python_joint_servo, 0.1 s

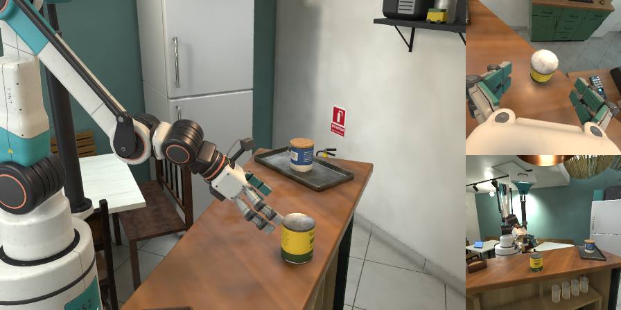R joints -6 5 139 21 46 151, 586 120 123, 66 32 -68, 44 -90 -1, 120. Torso joints 351. Camera 786 -704 594, -31 88 -37, 94 33 0
arm.servo_j([-0.097, 0.083, 2.420, 0.365, 0.810, 2.644])
arm.gripper.move(0.120)
torso.move(0.351)

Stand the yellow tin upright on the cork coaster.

arm.servo_j([-0.102, 0.113, 2.440, 0.359, 0.810, 2.651])
arm.gripper.move(0.106)
